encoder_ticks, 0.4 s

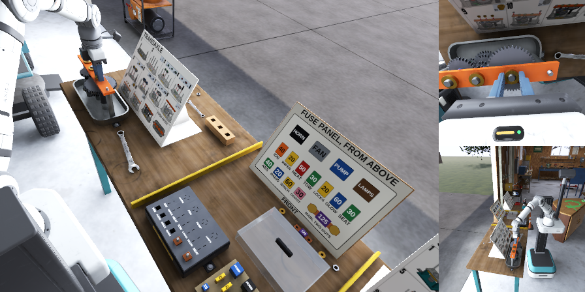R joints 47 43 79 0 58 -127, 495 -463 166, 0 1 -100, -99 17 0, 29. Torso joints 578. Base. Camera -419 -83 774, 42 -56 -71, -71 -69 13
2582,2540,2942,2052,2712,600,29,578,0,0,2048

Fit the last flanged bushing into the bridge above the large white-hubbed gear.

2583,2548,2942,2052,2706,599,0,578,0,0,2048
